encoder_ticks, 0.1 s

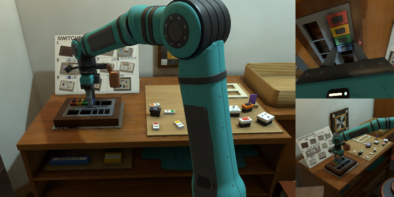R joints -48 10 101 0 69 130, 519 501 841, 0 0 -100, 99 14 0, 54. Camera -379 145 1318, 88 11 -46, 12 -99 -1
1506,2159,3195,2045,2833,3522,54

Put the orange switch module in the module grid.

1508,2155,3192,2046,2839,3520,54
